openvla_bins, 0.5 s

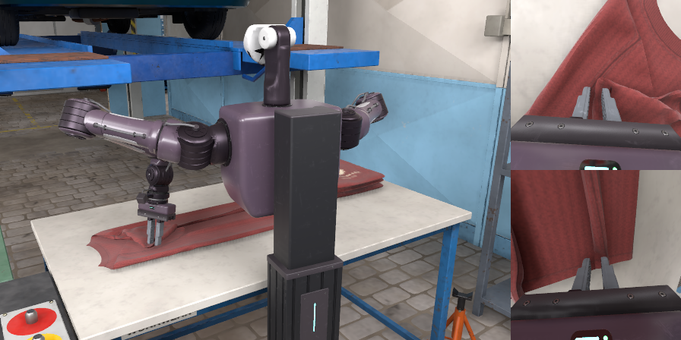R 65 116 1815, -23 74 63, -47 -65 60, 16. L -313 219 1479, -10 99 11, -89 -13 43, 18. Base. Camera 681, 0 -95 -30

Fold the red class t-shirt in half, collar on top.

138 134 111 83 137 102 38 151 130 120 114 134 108 42 128 128 128
